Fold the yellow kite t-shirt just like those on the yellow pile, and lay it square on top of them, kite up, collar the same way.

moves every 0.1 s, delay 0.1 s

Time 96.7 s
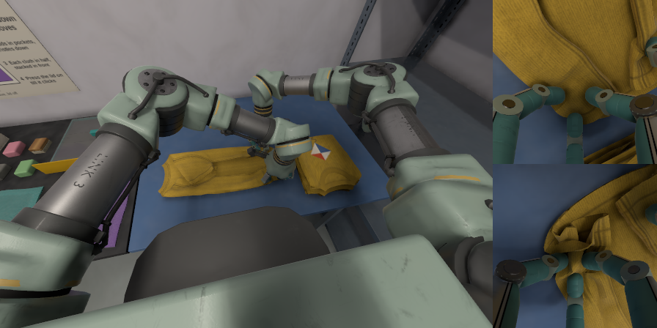C555 R517634363505598478425489435017t500483646i515509646m487508645e569556337 L524634334496597522481478596020t500519645i515491644m485491644e463548315 E488554

Rm494503502 Li513493506m487492506
Rt500496501m493503502 Lt500508503i513492505m488493505
Rm494503502
Rm494503502 Li507496502m494497501
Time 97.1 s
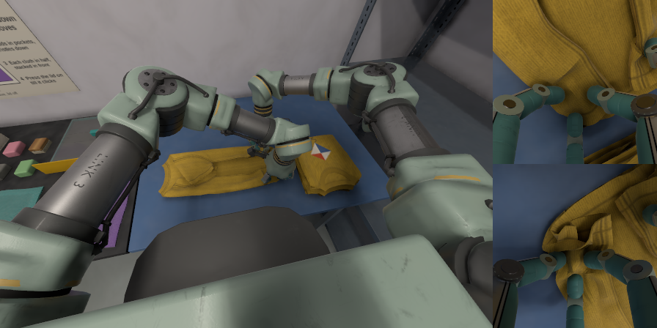C555 R517634363505598478425489435021t500481646i517510646m486509646e569556337 L524634334496597522481478596028t500523646i518490646m482489646e463548315 E488554

Rm494503502 Lm495497501
hold
hold
Rm494503503
hold
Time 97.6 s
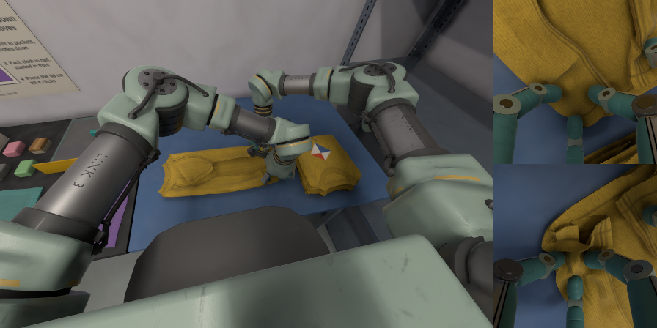C555 R517634363505598478425489435024t500479647i517510646m483510646e569556337 L524634334496597522481478596034t500525646i521488646m478487646e463548315 E488554

Li506497502m497498502
Rt500501500
Rm494502503
hold
Li505497502
Rt500503500i498499500m498500502 Lt500498500i502499502m500500501
Rt500505500i496498500m503498501 Lt500495500i497502501m504503500
R500501498t500505500m504497500 Li496502500m505503500
R500502498t500505500i496497500m505497500 L499501499t500495500i495503500m505503500
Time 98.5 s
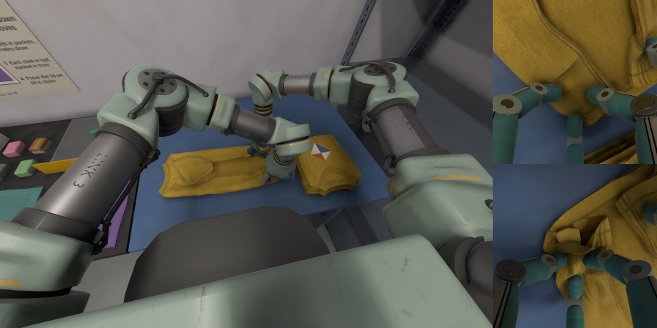C555 R517634363505598479425489435020t500483647i515509647m485509647e569556337 L524633334496597522481478596030t500522646i521488647m480488647e463548315 E488554

Rt500505500i496497500m504497500 Lt500495500i495502500m505503500
Rt500506500i496497500m504497500 Lt500495500i495502500m505502500
R500501498t500506500i495497500m503497501 L499501499t500495500i495502500m505502500
R500502498t500506499i495497499m503497500 Lt500495500i495502500m505502500
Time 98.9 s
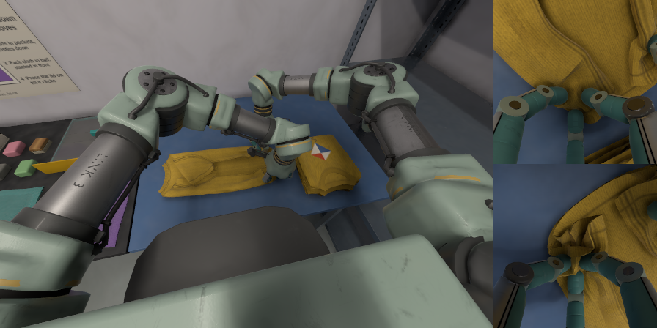C555 R517634363505598479425489435009t500488647i512506647m490507646e569556337 L524634334496597522481478596018t500517647i516492647m485492647e463548315 E488554

Rt500507499i494497499m504496500 L499502499t500495500i495502500m505502500
Rt500502499i493496499m500499500 Lt500495500i495502500m505502500
Rt500507497i494496497m504496498 Lt500495500i495502500m506503500
R500502498t500518490i481489487m518488488 L499502500t500494499i494502499m506503499
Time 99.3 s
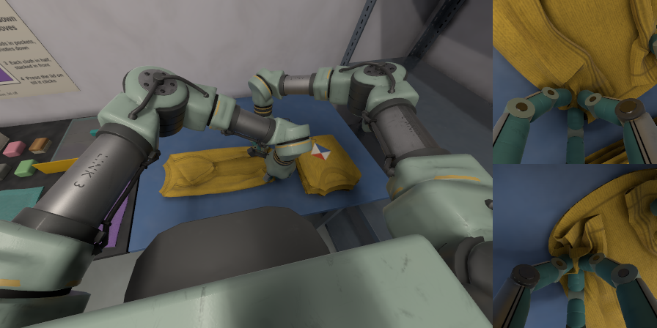C555 R517634363505598479425489435005t500490649i510506648m492506648e569556337 L524634334496597522481478596009t500511647i512494647m489495647e463548315 E488554

Rt500527483i470483475m528482477 Lt500496499i497500499m504501499
Rt500530480i466480470m532480471 L499502500t500488494i486507492m515507491
R500502498 Lt500479487i474514482m526514481
Lt500471480i466519471m534519470
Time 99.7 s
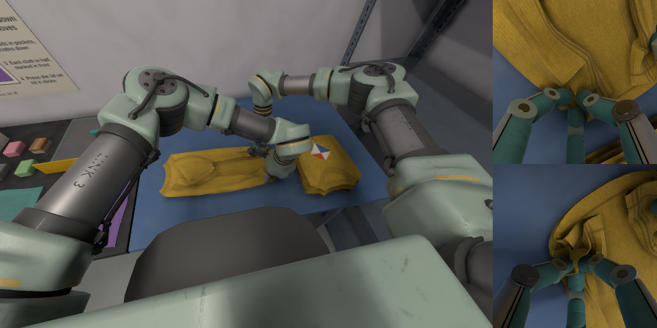C555 R517634363505598479425489435003t500491648i508505648m493506647e569556337 L524634334496597522481478596004t500509648i510495647m491496647e463548316 E488554

Lt500472481
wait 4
L499502499
hold
hold
R500500498 L499500499
R500498498 L498498498
R499496499 L498495498
R499493499 L497493497
R498491499 L497491497
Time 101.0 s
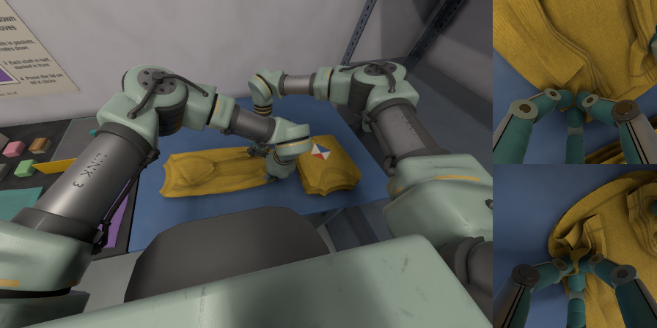C555 R515633361505598478425489435003t500492648i508505648m494506647e567555335 L523633332496597522481478596003t500509647i509495647m492496647e461547313 E488554

R497489499 L497489497
R497488499 L497488498
R497487499 L496488498
R497487499 L496488498
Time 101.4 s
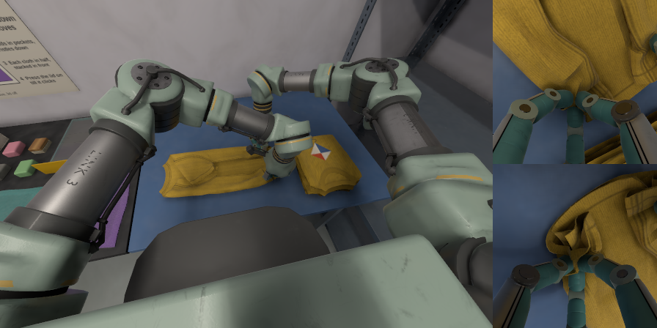C555 R515631361505598478425489435002t500492648i508505648m494506647e567553335 L522630331496597522481478596003t500509647i509495647m492496647e460544313 E488554

R496487499 L496488497
R496488499 L496488497
R496488498 L496488498
R497489498 L497489498
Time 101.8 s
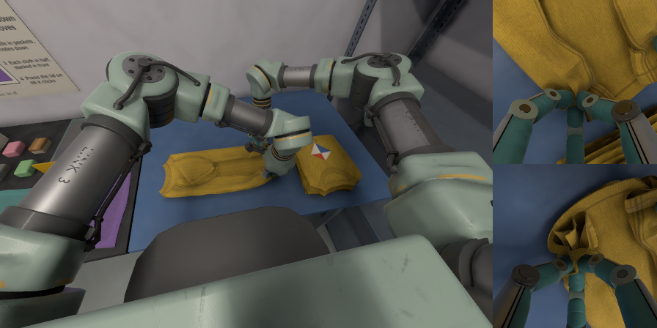C555 R514627361505598478425489435002t500492648i508505648m494506647e566551335 L521626331496597522481478596003t500509647i509495647m492496647e459542313 E488554

R497489498 L497490498
R497491499499500500500i467480470 L497491498
R497492499 L497492498
hold
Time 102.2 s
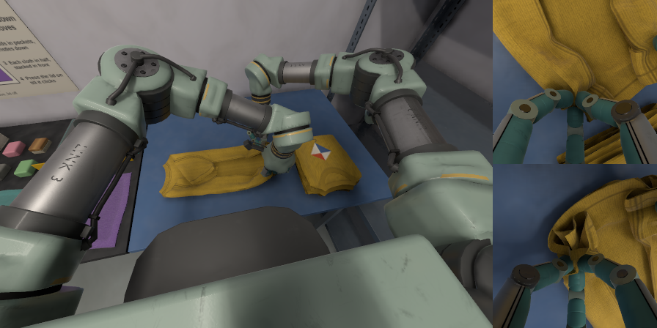C555 R513624361505597478425489435002t500492648i508505648m494506647e566549335 L520623331496597522481478596003t500509647i509495647m492496647e458540313 E488554

hold
L499498499
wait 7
R497495499 L497495498
R494491499 L495492497
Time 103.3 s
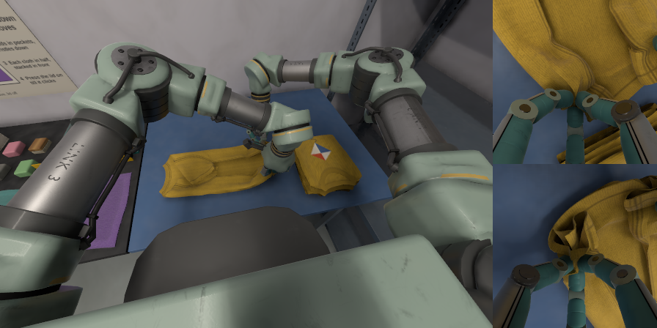C555 R512623361505597477425489435002t500492648i508505648m494506647e566548335 L520622331496597522481478596003t500509647i509495647m492496647e457539313 E488554

R491487499 L492488496
R489485499 L490486494
R488483499501500500500 L489484494
R487482499 L487482494500499501500
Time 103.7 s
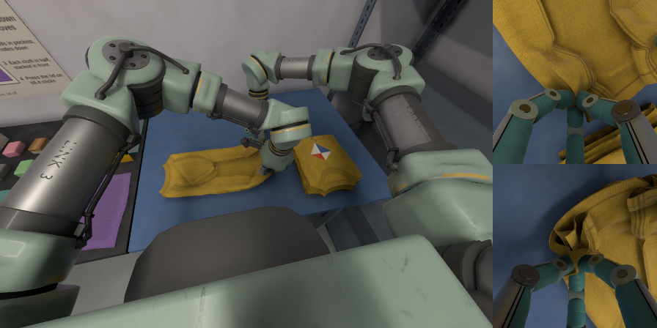C555 R510620361505597477425489435002t500492648i508505648m494506647e564547335 L518620330496597522481478596003t500509647i509495647m492496647e455537313 E488554

R485482499 L486482494
R484483498 L484483493
R482483498 L483484493
R481485497 L482485493
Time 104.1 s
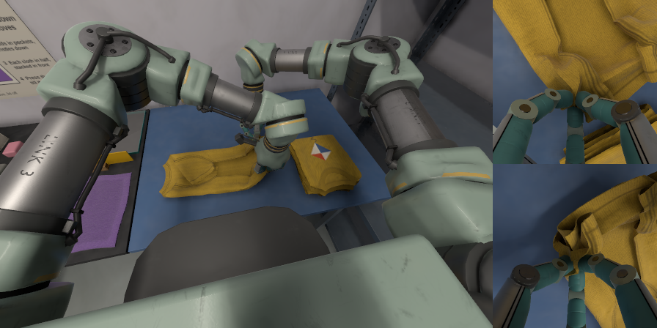C555 R506615362505597478425489435002t500492648i508505648m494506647e560544336 L514615328495597522480477595003t500509647i509495647m492496647e451532313 E488554

R480486496 L481486493
R481488496 L481487494
R481489496 L481489494
R482490496 L482491494
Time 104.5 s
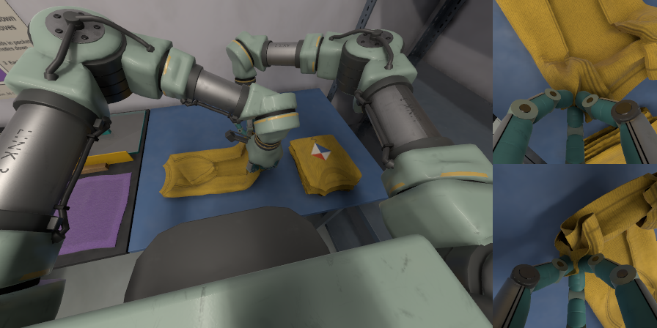C555 R500611361505597478425489435002t500492648i508505648m494506647e556541336 L508610327495597522480477595003t500509647i509495647m492496647e446528312 E488554

R483491496 L484492495
R486493496 L486493495
R490495497
hold
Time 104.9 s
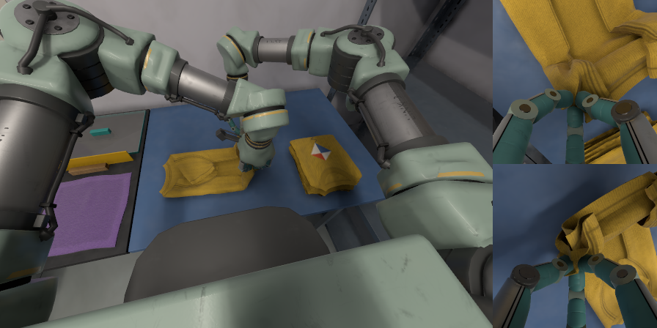C555 R495608361505597478425489435002t500492648i508505648m494506647e551540336 L504608326495597522480477595003t500509647i509495647m492496647e441526312 E488554

hold
hold
hold
hold
hold
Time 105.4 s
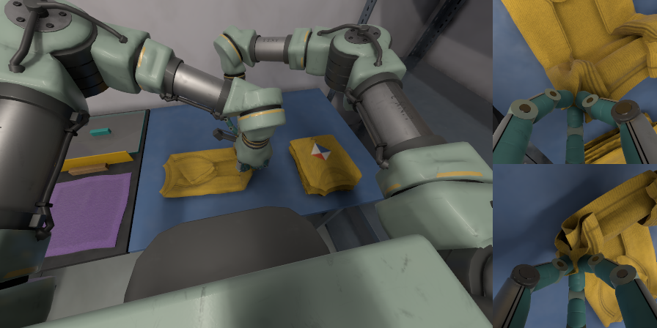C555 R494608360505597478425489435002t500492648i508505648m494506647e550540336 L502608325495597522480477595003t500509647i509495647m492496647e440526311 E488554

B500504500
B500515500
B500531500
R495498498501499500500 B500545499
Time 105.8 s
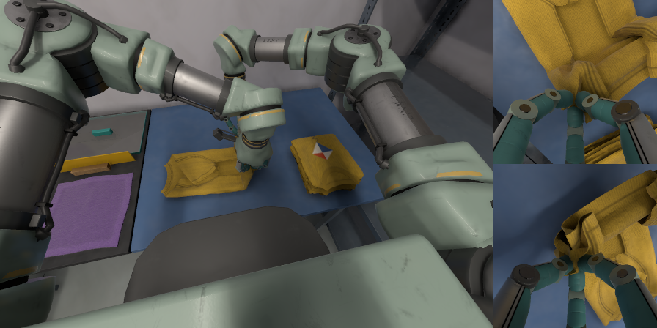C554 R493604360504597478426488434002t500492648i508505648m494506647e549536336 L502604325494597522479477595003t500509647i509495647m492496647e439522310 E488554

R492498497 B500553499
B500555500
R501499499500500500500 B500551500
R506499500 B500540500
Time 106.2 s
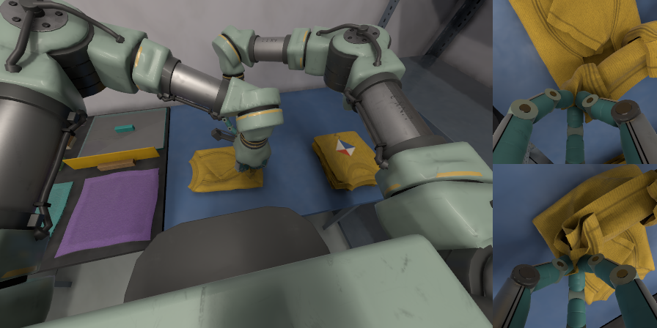C554 R492611362505598479425489435002t500492648i508505648m494506647e549543338 L500610327495597522481477595003t500509647i509495647m492496647e438529314 E488554

B500524500
hold
hold
hold
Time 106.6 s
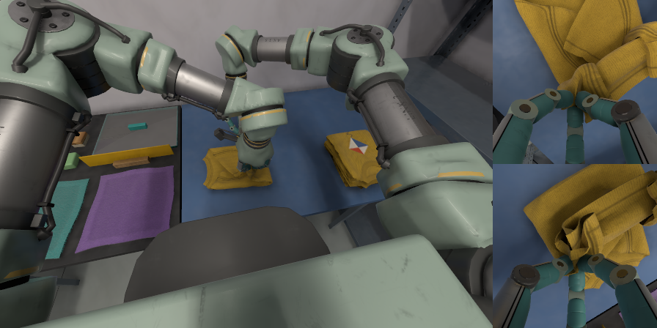C555 R499609362505598478425489435002t500492648i508505648m494506647e557542338 L508609327495597522480478595003t500509647i509495647m492496647e446528314 E488554

hold
hold
hold
hold
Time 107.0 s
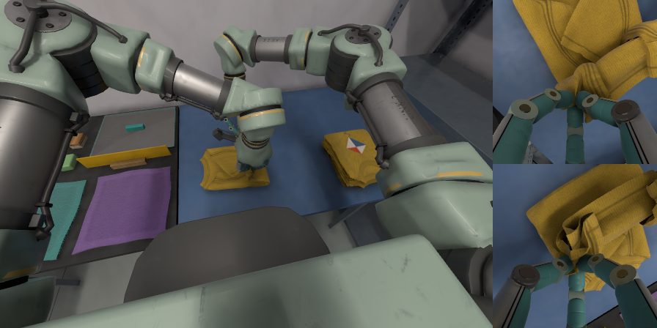C556 R497608358505598478426489434002t500492648i508505648m494506647e554540334 L506608323494597522479478595003t500509647i509495647m492496647e443526308 E488554

hold
hold
hold
hold
